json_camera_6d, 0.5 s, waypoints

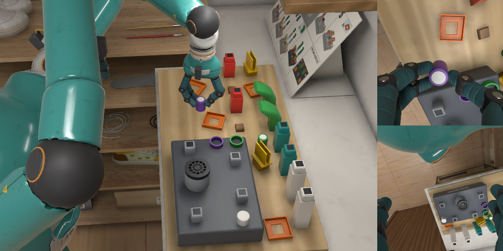R -179 -50 940, 0 71 71, 14 -70 70, 126, tips 0 -75 146, 12 74 147, -12 74 147. L 32 -64 1322, 0 70 71, 96 20 -20, 17, tips 0 17 145, 12 -17 147, -12 -16 146. Base. Camera 1030, 0 -71 -71
{"right": {"position": [-0.179, -0.050, 0.940], "rotation": [-0.990, -0.097, 0.104, 0.142, -0.701, 0.699], "gripper": 0.126, "thumb": [0.000, -0.075, 0.146], "index": [0.012, 0.074, 0.147], "middle": [-0.012, 0.074, 0.147]}, "left": {"position": [0.032, -0.064, 1.322], "rotation": [0.282, -0.682, 0.674, 0.960, 0.202, -0.197], "gripper": 0.017, "thumb": [0.000, 0.017, 0.145], "index": [0.012, -0.017, 0.147], "middle": [-0.012, -0.016, 0.146]}, "base": [0.000, 0.000, 0.000]}

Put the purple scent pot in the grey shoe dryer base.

{"right": {"position": [-0.179, -0.050, 0.939], "rotation": [-0.990, -0.098, 0.103, 0.142, -0.702, 0.698], "gripper": 0.126, "thumb": [0.000, -0.075, 0.146], "index": [0.012, 0.074, 0.147], "middle": [-0.012, 0.074, 0.147]}, "left": {"position": [0.069, -0.003, 1.267], "rotation": [0.282, -0.682, 0.675, 0.959, 0.200, -0.198], "gripper": 0.002, "thumb": [0.000, 0.007, 0.141], "index": [0.012, -0.008, 0.144], "middle": [-0.012, -0.008, 0.143]}, "base": [0.000, 0.000, 0.000]}
